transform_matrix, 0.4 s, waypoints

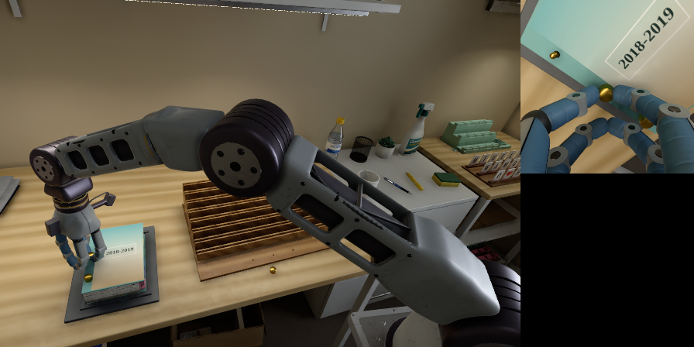R 965 -316 873, 7 10 -99, -76 65 1, 11, tips 18 -14 147, 18 13 147, -18 6 145, -18 -6 145. Base. Camera 693 164 1458, -19 -79 -58, -98 16 10
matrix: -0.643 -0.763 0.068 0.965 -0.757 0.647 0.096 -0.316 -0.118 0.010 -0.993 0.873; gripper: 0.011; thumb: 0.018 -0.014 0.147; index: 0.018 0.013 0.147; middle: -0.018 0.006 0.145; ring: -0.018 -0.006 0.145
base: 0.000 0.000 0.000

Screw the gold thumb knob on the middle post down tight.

matrix: -0.828 -0.553 0.093 0.968 -0.549 0.833 0.073 -0.320 -0.118 0.010 -0.993 0.873; gripper: 0.000; thumb: 0.018 -0.001 0.141; index: 0.018 -0.009 0.137; middle: -0.018 -0.011 0.136; ring: -0.018 0.012 0.136
